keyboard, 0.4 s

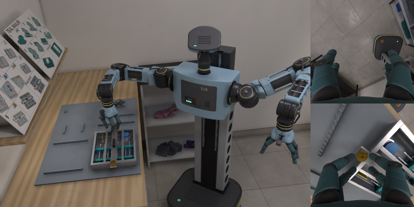R -289 910 1306, 0 100 0, 69 0 -72, 30, tips 18 -23 131, 19 23 131, -19 23 131, -19 -22 131. L 469 870 984, 0 100 0, -85 0 53, 112, tips 19 66 131, 19 -66 131, -19 -66 131, -19 66 131. Base. Camera 980, -3 51 86, 100 6 0

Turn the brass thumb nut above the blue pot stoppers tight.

R> d16 s2 q51 x1
